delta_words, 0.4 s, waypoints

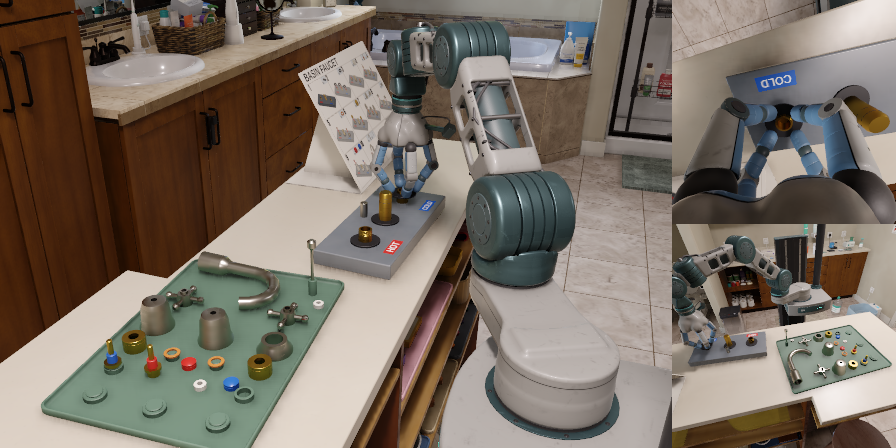R 137 519 1280, 0 100 0, -99 0 -15, 34, tips 0 -26 157, 26 0 157, 0 26 157, -27 0 157. Base. Camera 589, 0 43 90, 100 1 0

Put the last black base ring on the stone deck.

R down 11 tipaway 0 close 15t500508497i488500495m500489495r511500496 B500500500
